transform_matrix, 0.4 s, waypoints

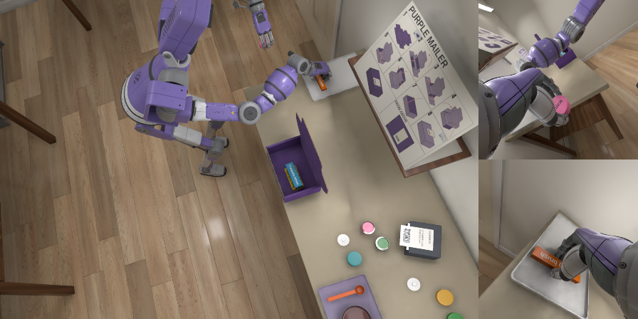R 655 108 20, 0 0 -100, 92 40 0, 25, tips 15 28 125, 21 68 126, 4 67 126, -12 67 122. L 409 214 149, 8 -19 -98, -37 90 -21, 43, tips 15 -17 125, 21 -74 125, 4 -76 125, -13 -69 122. Base. Camera 605 -859 1599, -17 33 -93, 99 7 -15
right matrix: -0.402 0.916 0.002 0.655 0.916 0.402 -0.002 0.108 -0.003 0.001 -1.000 0.020; gripper: 0.025; thumb: 0.015 0.028 0.125; index: 0.021 0.068 0.126; middle: 0.004 0.067 0.126; ring: -0.012 0.067 0.122
left matrix: -0.924 -0.374 0.083 0.409 -0.383 0.903 -0.192 0.214 -0.003 -0.209 -0.978 0.149; gripper: 0.043; thumb: 0.015 -0.017 0.125; index: 0.021 -0.074 0.125; middle: 0.004 -0.076 0.125; ring: -0.013 -0.069 0.122
base: 0.000 0.000 0.000

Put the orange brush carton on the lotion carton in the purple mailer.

right matrix: -0.402 0.916 0.002 0.655 0.916 0.402 -0.002 0.108 -0.003 0.001 -1.000 0.021; gripper: 0.006; thumb: 0.015 0.036 0.123; index: 0.021 0.062 0.125; middle: 0.004 0.064 0.125; ring: -0.012 0.060 0.122
left gripper: 0.029; thumb: 0.015 -0.028 0.122; index: 0.021 -0.068 0.124; middle: 0.004 -0.072 0.124
